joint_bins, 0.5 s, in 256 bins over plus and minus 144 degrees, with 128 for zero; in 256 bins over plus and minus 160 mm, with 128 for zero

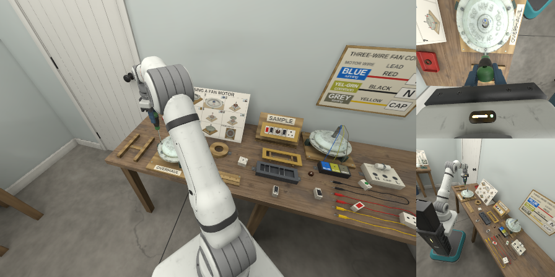R joints 5 37 72 0 70 128, 693 -60 226, 1 0 -100, -73 69 -1, 31. Torso joints 466. Base. Head -35 43. Camera -8 102 706, 60 -42 -68, -57 -82 0

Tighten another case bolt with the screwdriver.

128 128 128 128 128 71 50 128 128 128 128 128 128
